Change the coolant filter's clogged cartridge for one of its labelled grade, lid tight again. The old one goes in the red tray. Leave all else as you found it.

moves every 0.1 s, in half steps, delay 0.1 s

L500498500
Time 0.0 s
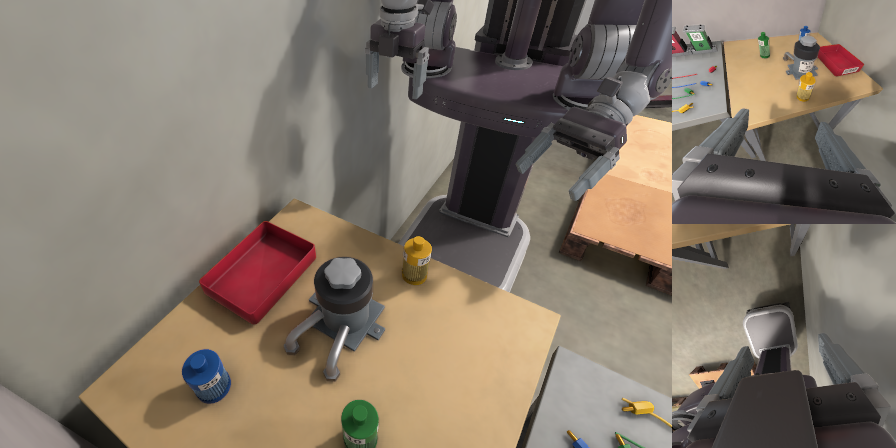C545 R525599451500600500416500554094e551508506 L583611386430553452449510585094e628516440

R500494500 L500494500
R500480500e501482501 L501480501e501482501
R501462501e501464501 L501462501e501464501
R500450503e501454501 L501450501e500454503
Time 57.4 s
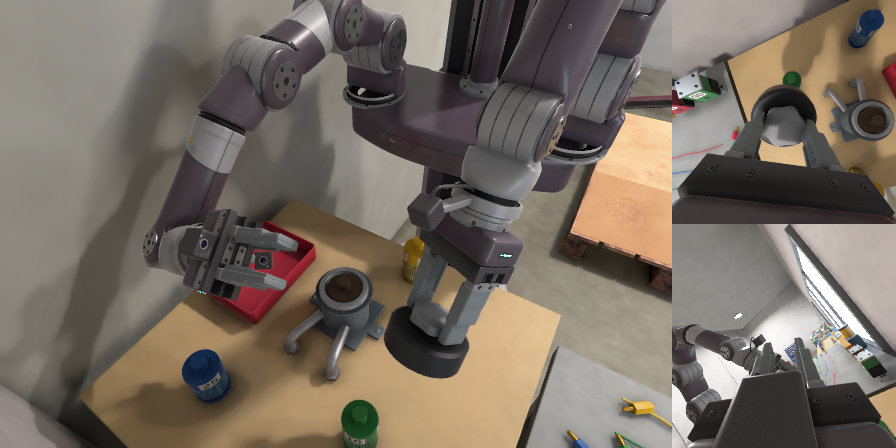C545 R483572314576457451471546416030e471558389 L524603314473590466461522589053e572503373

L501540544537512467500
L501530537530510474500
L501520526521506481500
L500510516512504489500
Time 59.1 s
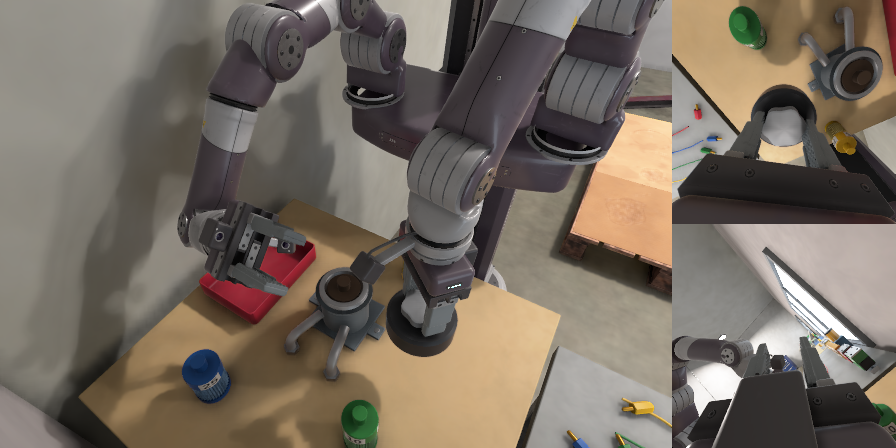C545 R484575316560461431461561431044e474547394 L524614325500600501473499596053e560511364

R512540529534544508500
R513542533533542516500
R515544538532538525500
R516548542533534532500
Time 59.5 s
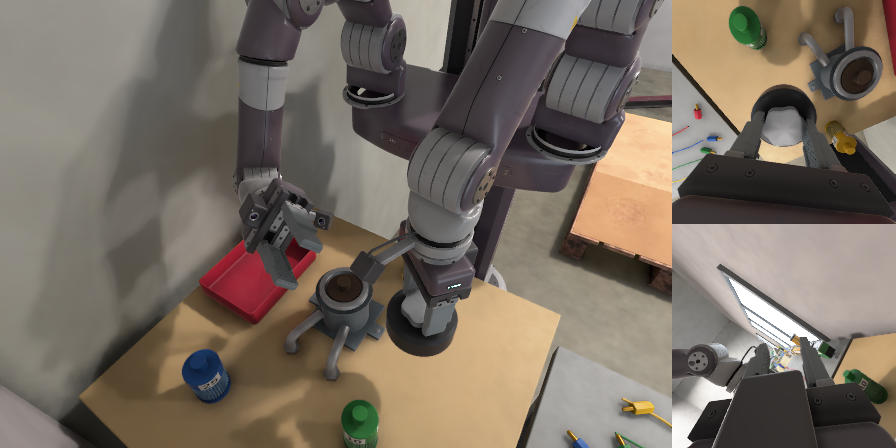C545 R486585323531486406437571469044e485530404 L524614325500600501473499596053e560511364

R517550544535528536500
R516548545537524539500
R517548546536518540500
R520550549537512542500
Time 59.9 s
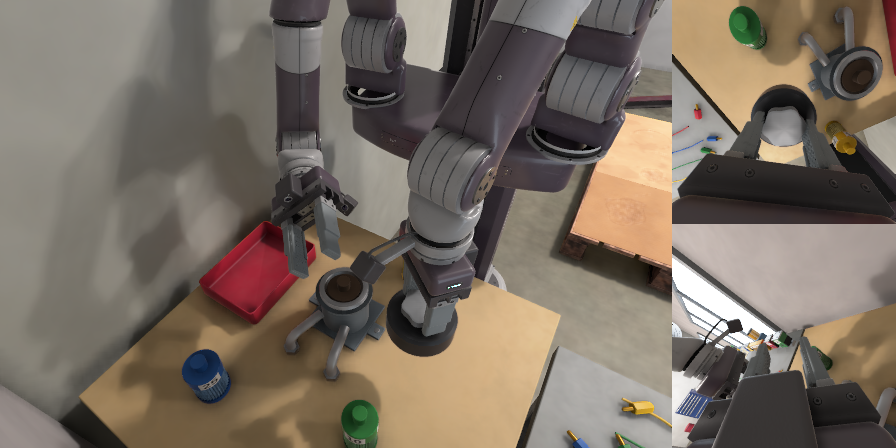C545 R489596333510517402416555501044e494521411 L524614325500600501473499596053e560511364

R521552551538510543500
R521552554540504542500
R521550554541500541500
R520544549537498536500
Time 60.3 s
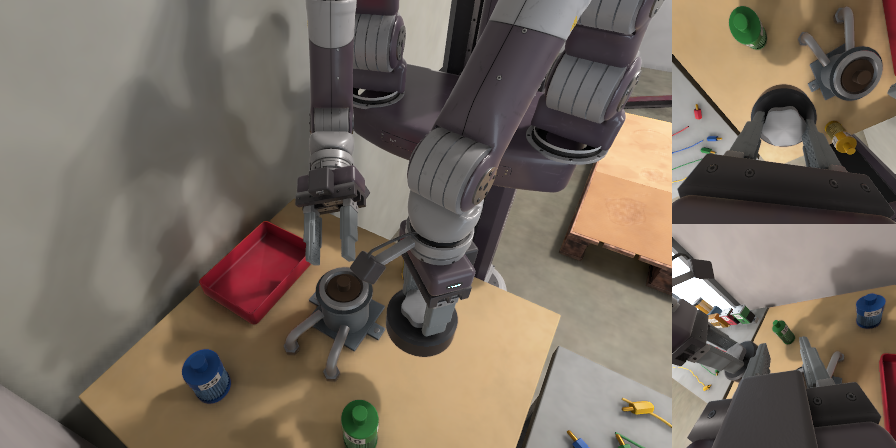C545 R493608344495545411404523517044e503515415 L524614325500600501473499596053e560511363

R517538544531496529500
R512526529523496520500
R507514517513498512500
R504506510
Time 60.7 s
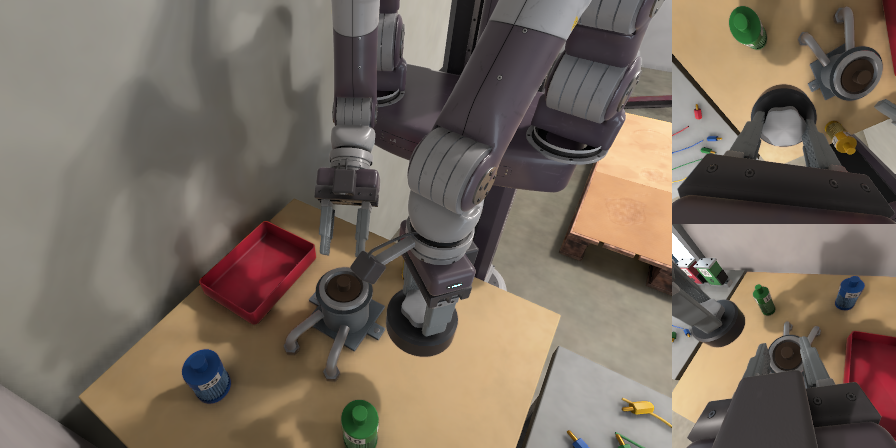C545 R496615351487560421402502518044e507514416 L524614325500600501473499596053e560511363

hold
R500498500501500499500
hold
R501498501500500500500
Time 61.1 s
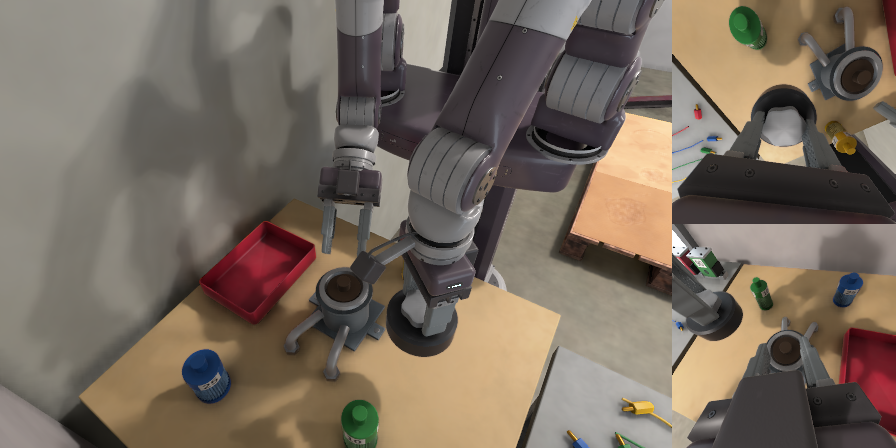C545 R497616352486562423402500517044e508514416 L524614325500600501473499596053e560511363

hold
hold
R500504497
R501512492
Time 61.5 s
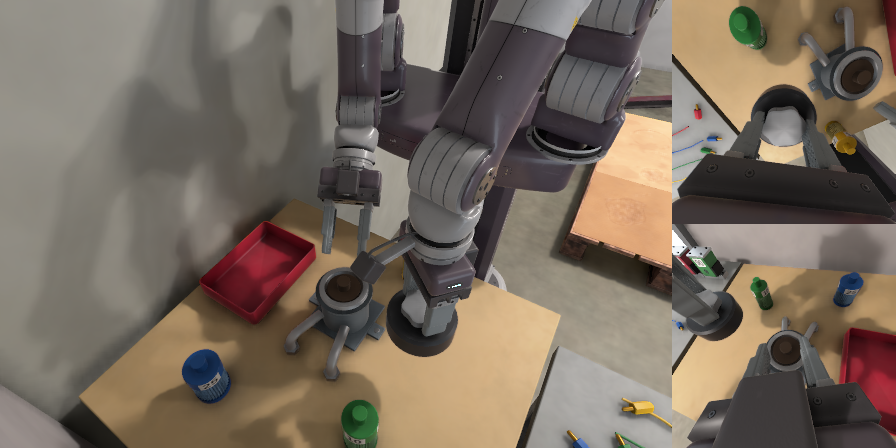C545 R497616352486562423402500517044e508514416 L524614325500600501473499596053e560511363

R500524484
R497532479
R497536479
R498532480
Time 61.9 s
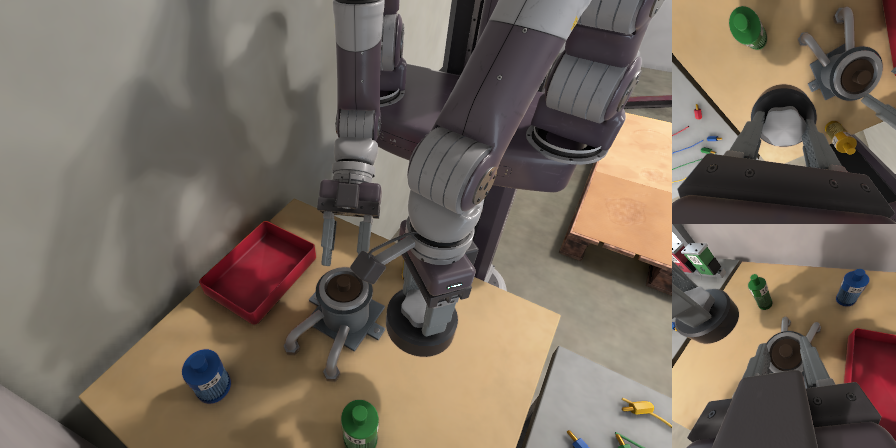C545 R496621349486562423402500517044e507518410 L524614325500600501473499596053e560511364

R499524487
R499512493
R500504497
hold
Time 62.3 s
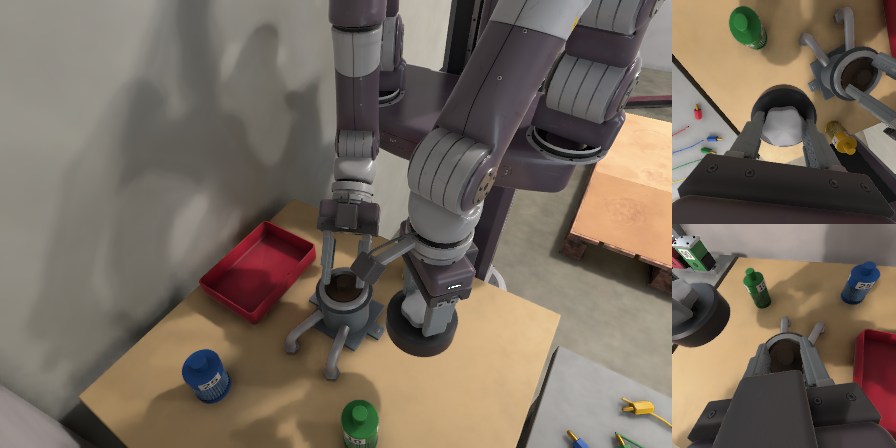C545 R496627345486562422402500517044e506524405 L524614325500600501473499596053e560511364

hold
R501498501500500500460
R501498501500500500460
R501498501500500500476
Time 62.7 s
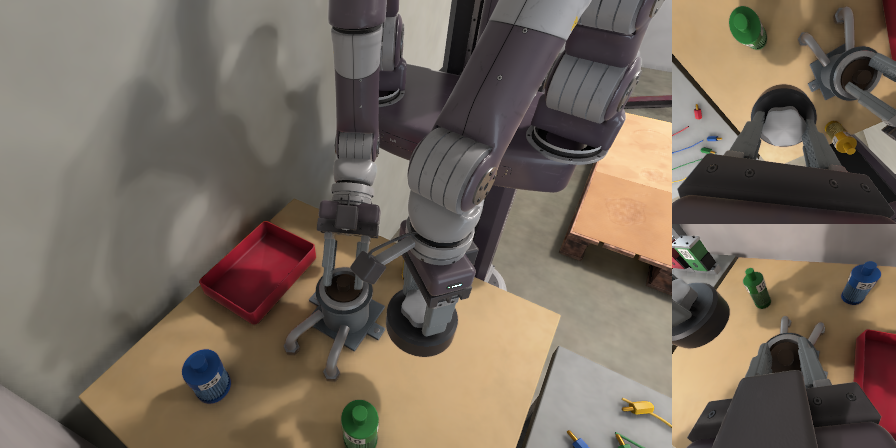C545 R496627345486562423402500517024e506524405 L524614325500600501473499596053e560511364

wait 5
R501496501
R501492501
R501480501
R501464501
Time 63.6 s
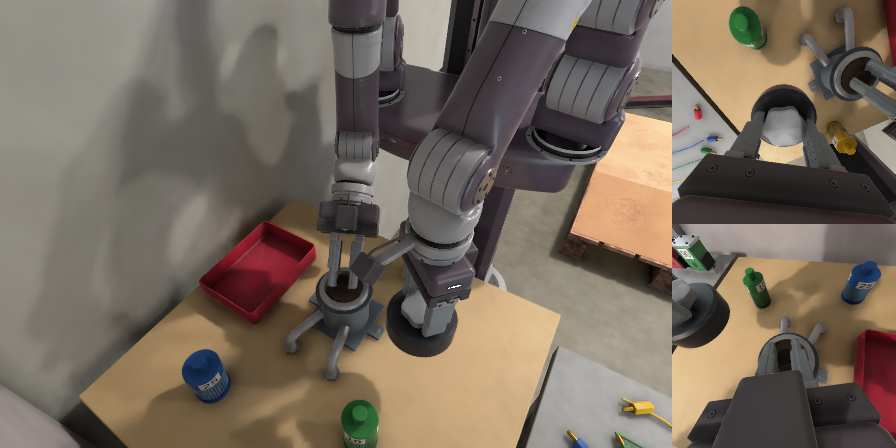C545 R496627345486563423402500517021e506523405 L524614325500600501473499596053e560511364

R501442501
R501424501
R502406506
R502408506
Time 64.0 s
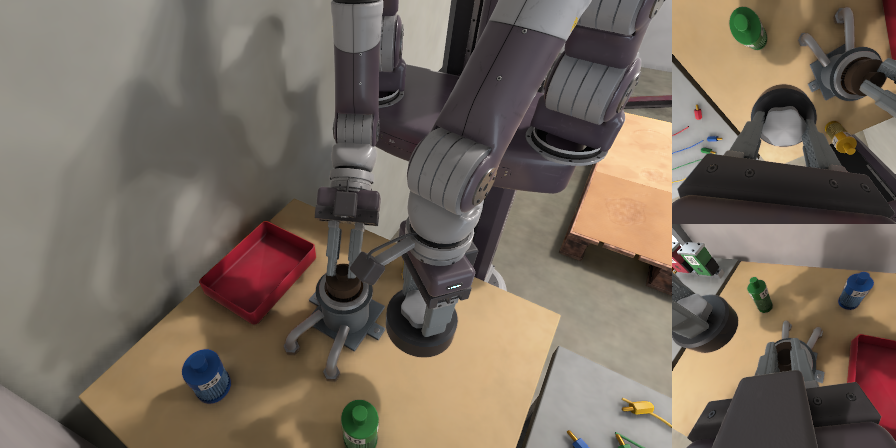C545 R496618345487563424402500517021e507517410 L524614325500600501473499596053e561511364

R501424501
R500444500 L501498501
R500452497
R503480513
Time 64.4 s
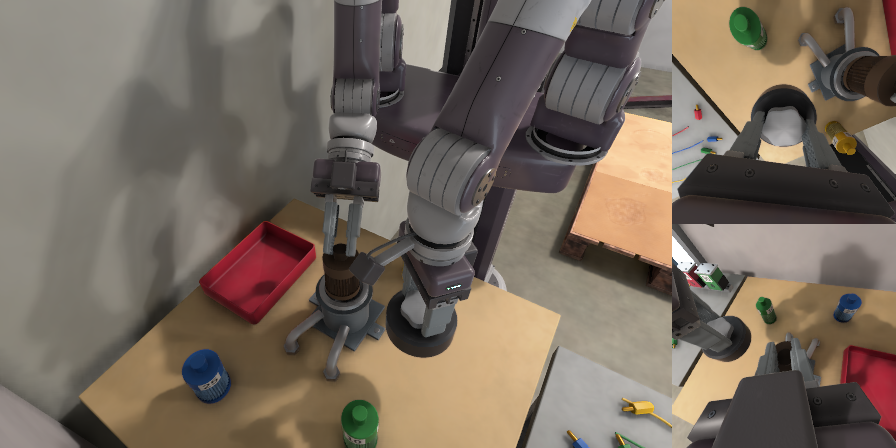C545 R495604344486561422402500517021e509508421 L524614325500600501473499596053e560511364

hold
hold
hold
hold
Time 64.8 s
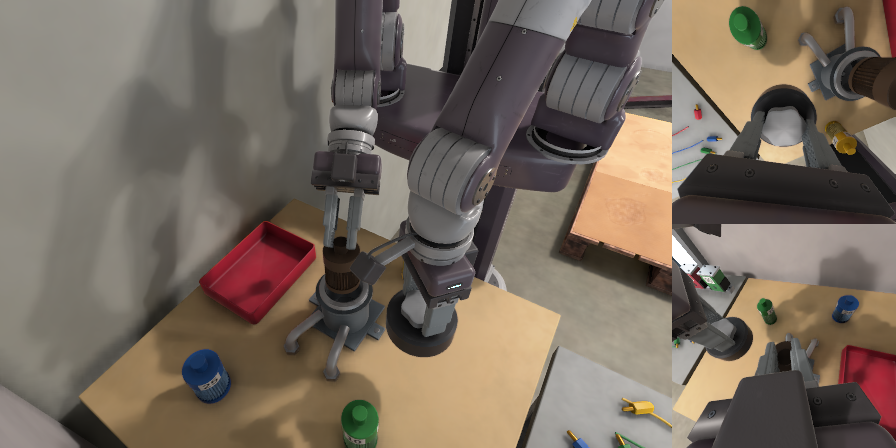C545 R496604345486562422402500517021e509507423 L524614325500600501473499596053e560511363

R491498511500504500500
R478496517500508500500e491502481 Le500502500
R456496528503516500500e485500486
R434500540504522499500e483504502
